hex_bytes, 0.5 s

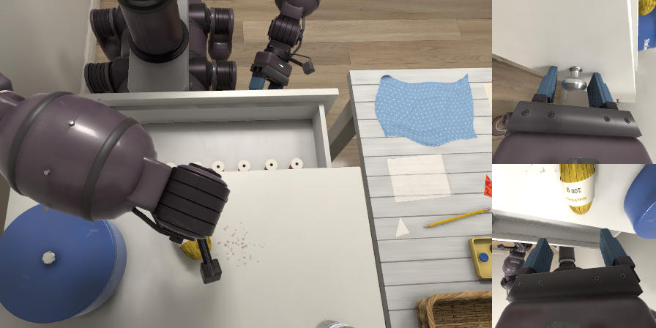R -68 567 126, -15 96 23, -87 -2 -50, 80. L 81 818 451, -31 35 -88, -71 -71 -4, 52. Camera 848, 4 95 31, 100 -5 0

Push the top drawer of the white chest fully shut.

7D37F67DD80080080025EA36805BC8800800800724
